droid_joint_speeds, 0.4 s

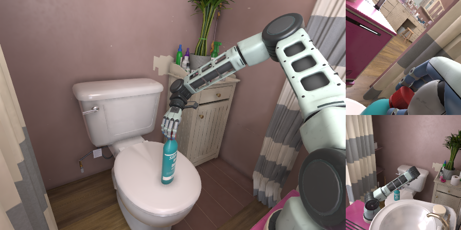R joints 44 58 50 102 1 75 -127, 755 -63 229, -23 25 -94, -62 70 34, 25, tips 13 23 104, 18 59 106, 3 62 107, -11 53 103, -23 54 91. Camera 283 314 603, 72 -55 -43, -57 -81 9

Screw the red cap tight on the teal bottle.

[0.00, -0.02, 0.02, 0.03, 0.02, -0.01, 0.01, 0.71, -0.003, -0.054, 0.019, 0.003, 0.033, 0.008, -0.002, 0.031, 0.008, -0.001, 0.006, 0.001, 0.000, 0.003, 0.000]
